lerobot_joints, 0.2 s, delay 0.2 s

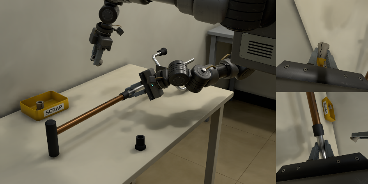R joints 33 -11 -82 79 32 -52 -52, 517 224 74, 75 46 -47, 50 8 87, 18. L joints 96 14 -115 60 -69 -3 32, 707 244 163, 28 18 -94, -93 29 -22, 26. Torso joints 760. Base. Camera -341 1004 607, 66 -63 -42, -69 -72 0
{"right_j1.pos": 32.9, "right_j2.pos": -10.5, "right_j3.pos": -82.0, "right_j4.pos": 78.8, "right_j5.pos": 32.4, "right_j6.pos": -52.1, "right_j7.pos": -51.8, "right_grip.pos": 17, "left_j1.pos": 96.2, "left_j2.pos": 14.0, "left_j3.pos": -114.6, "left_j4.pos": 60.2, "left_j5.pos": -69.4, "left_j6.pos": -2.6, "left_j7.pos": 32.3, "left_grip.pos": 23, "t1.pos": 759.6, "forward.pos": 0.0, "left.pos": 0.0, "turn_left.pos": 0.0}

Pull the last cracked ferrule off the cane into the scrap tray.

{"right_j1.pos": 33.0, "right_j2.pos": -10.4, "right_j3.pos": -82.2, "right_j4.pos": 79.3, "right_j5.pos": 32.8, "right_j6.pos": -52.3, "right_j7.pos": -52.0, "right_grip.pos": 0, "left_j1.pos": 92.8, "left_j2.pos": 15.5, "left_j3.pos": -124.6, "left_j4.pos": 53.5, "left_j5.pos": -66.1, "left_j6.pos": -11.1, "left_j7.pos": 18.5, "left_grip.pos": 0, "t1.pos": 759.8, "forward.pos": 0.0, "left.pos": 0.0, "turn_left.pos": 0.0}
